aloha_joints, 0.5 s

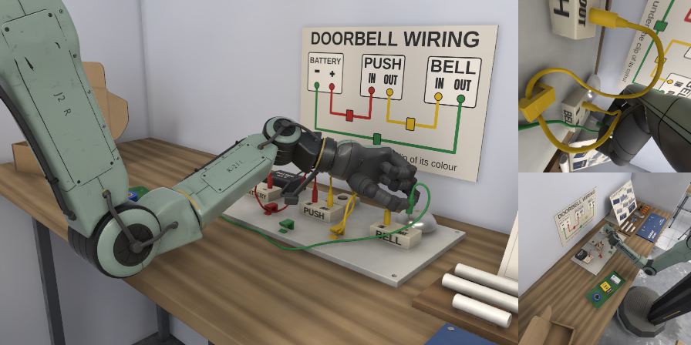R joints 3 10 99 -58 -61 -19, 640 -230 89, -3 -93 -37, 100 -4 2, 0, tips 23 43 129, 25 66 132, 8 54 75, -14 52 67. Torso joints 641. Camera -110 -547 377, 71 65 -29, 67 -74 0
[0.044, 0.182, 1.726, -1.006, -1.071, -0.334, 0.00, 0.023, 0.043, 0.129, 0.025, 0.066, 0.132, 0.008, 0.054, 0.075, -0.014, 0.052, 0.067, 0.641]

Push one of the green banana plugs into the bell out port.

[0.047, 0.172, 1.733, -0.991, -1.047, -0.345, 0.00, 0.023, 0.049, 0.126, 0.026, 0.059, 0.128, 0.008, 0.053, 0.076, -0.014, 0.052, 0.067, 0.641]
